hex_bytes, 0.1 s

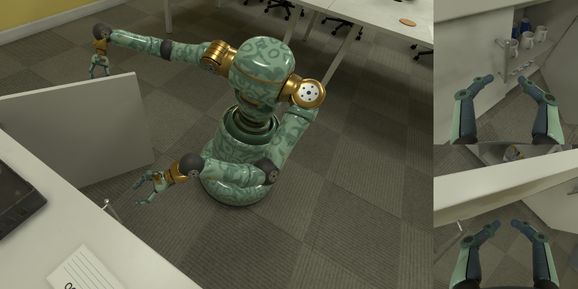R -402 560 710, -21 86 -47, -94 -31 -16, 12, tips 0 -11 96, 0 11 97. L -157 564 250, -83 48 -29, -31 2 95, 29, tips 0 20 97, 0 -20 97. Camera 1234, 8 79 61, 99 -11 0

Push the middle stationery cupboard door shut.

8717DC82D7F87F67FADB0800800800800800800800800800800800800A76800800800800800800
